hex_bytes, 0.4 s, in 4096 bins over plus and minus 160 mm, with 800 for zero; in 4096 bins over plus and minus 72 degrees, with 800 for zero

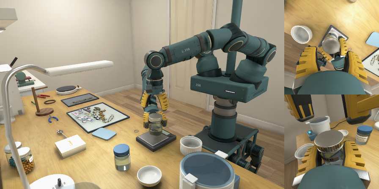R 41 380 724, 12 19 -97, -99 0 -13, 55. L 41 299 723, 0 100 0, -90 0 44, 64. Camera 487, -1 32 95, 100 5 0

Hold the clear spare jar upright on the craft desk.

8008008008008008007BD8187EBA01800800800471
